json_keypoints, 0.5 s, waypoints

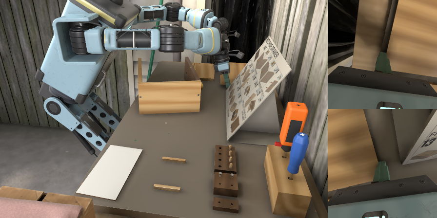R 660 -16 41, 29 -4 -96, -7 -100 2, 0. L 673 321 52, 25 0 -97, -5 -100 -2, 0. Base. Camera 511 -1274 551, -11 88 -46, 99 12 0
{"right": {"points": [625.0, -11.0, 155.2, 661.0, -5.9, 40.4, 659.5, -25.8, 40.8]}, "left": {"points": [643.2, 320.3, 168.3, 672.1, 310.7, 51.8, 673.1, 330.7, 52.1]}, "base": [0.0, 0.0, 0.000]}

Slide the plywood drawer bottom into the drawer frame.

{"right": {"points": [622.3, -4.6, 156.6, 658.5, 3.3, 42.1, 657.2, -17.1, 42.1]}, "left": {"points": [591.4, 326.4, 171.0, 618.5, 314.3, 54.3, 619.7, 334.3, 54.2]}, "base": [-0.1, -0.2, 0.000]}
